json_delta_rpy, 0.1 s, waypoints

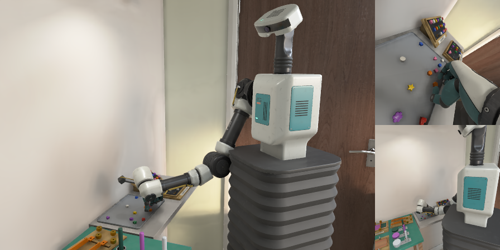R 425 -300 834, -2 -3 -100, -54 -84 4, 12, tips 18 28 106, 18 66 108, 6 43 74, -10 41 66, -21 39 59. Base. Camera 693 866 1445, -35 -92 -19, -93 36 0

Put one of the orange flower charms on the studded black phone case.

{"arm": {"position": {"x": 0.0, "y": -0.9, "z": 0.7}, "rotation": {"roll": 0.0, "pitch": 0.0, "yaw": 0.4}, "grip": 0.13, "thumb": {"thumb_x": -0.1, "thumb_y": -0.2, "thumb_z": 0.3}, "index": {"index_x": 0.6, "index_y": 0.7, "index_z": -0.2}, "middle": {"middle_x": 0.0, "middle_y": 0.0, "middle_z": 0.1}, "ring": {"ring_x": -0.1, "ring_y": 0.2, "ring_z": -1.2}, "little": {"little_x": 0.3, "little_y": -0.1, "little_z": -0.1}}}
